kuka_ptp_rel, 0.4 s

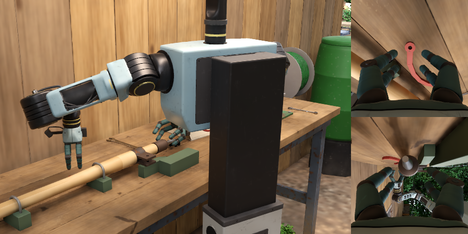R joints 49 36 -70 72 -53 69 -9, 445 -46 90, -29 85 -45, -95 -32 -1, 68, tips 19 -42 131, 19 42 131, -19 42 131, -19 -42 131. L joints 41 67 -59 106 69 -81 -162, 428 327 70, 0 0 -100, 95 -31 0, 46, tips 19 31 131, 19 -31 131, -19 -31 131, -19 31 131. Torso joints 789. Base. Camera -994 736 681, 83 -48 -30, -50 -87 0

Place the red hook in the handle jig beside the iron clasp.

R: PTP_REL {A1 6.67, A2 13.34, A3 -0.81, A4 16.47, A5 -7.94, A6 5.61, A7 1.18}
R: GRIP(67.9)
L: PTP_REL {A1 -0.12, A2 -0.04, A3 -0.02, A4 -0.33, A5 0.19, A6 0.13, A7 -0.41}
L: GRIP(46.4)
